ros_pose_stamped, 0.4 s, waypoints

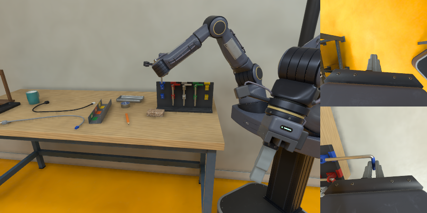R 406 -503 1162, -56 -83 0, 0 0 100, 10. L 658 333 1061, 42 3 -91, -70 -63 -34, 0. Base. Camera 968 535 1335, -42 -84 -36, -89 46 -3
right_pose: {position: {x: 0.4059, y: -0.5030, z: 1.1623}, orientation: {x: 0.676, y: -0.210, z: -0.208, w: 0.675}}
right_gripper: {position: 0.0097}
left_pose: {position: {x: 0.6582, y: 0.3333, z: 1.0611}, orientation: {x: -0.882, y: 0.419, z: -0.188, w: 0.105}}
left_gripper: {position: 0.0000}
base: {forward: 0.0000, left: 0.0000, turn_left: 0.000}

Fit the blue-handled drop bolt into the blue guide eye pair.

right_pose: {position: {x: 0.4072, y: -0.5028, z: 1.0756}, orientation: {x: 0.677, y: -0.211, z: -0.207, w: 0.674}}
right_gripper: {position: 0.0000}
left_pose: {position: {x: 0.6585, y: 0.3332, z: 1.0609}, orientation: {x: -0.882, y: 0.419, z: -0.187, w: 0.105}}
